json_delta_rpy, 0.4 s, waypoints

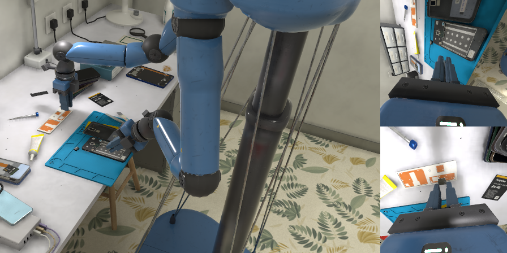R 601 -74 53, 0 0 -100, 1 -100 0, 17. L 338 83 68, 71 0 -71, -71 0 -71, 7. Base. Camera -130 1092 989, 17 -79 -59, -94 -30 13

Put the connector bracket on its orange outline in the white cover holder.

{"right": {"position": {"x": 0.2, "y": 0.0, "z": -18.5}, "rotation": {"roll": -0.1, "pitch": 0.0, "yaw": -0.6}, "grip": 0.13}, "left": {"position": {"x": 0.4, "y": 0.1, "z": -18.0}, "grip": 0.01}, "base": {"forward": 0.5, "left": 0.6, "turn_left": 0.0}}
